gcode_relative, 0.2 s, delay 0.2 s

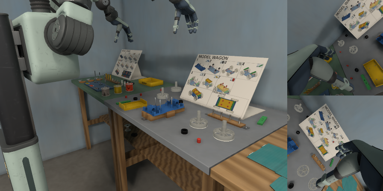R 460 -322 395, 0 0 -100, 100 0 0, 79, tips 13 -10 103, 16 89 104, 3 73 104, -11 78 103. L 438 47 368, 0 0 -100, -100 0 0, 81, tips 13 10 103, 18 -89 104, 3 -89 105, -11 -90 102. Base. Camera -162 -812 374, 61 74 -28, 76 -65 -4

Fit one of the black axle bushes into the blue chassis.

T1 G91 G1 X0.0 Y0.0 Z0.0 A0.0 B0.0 C0.0 S60.6
T1 M100 (ring) 0.5 0.5 -0.1
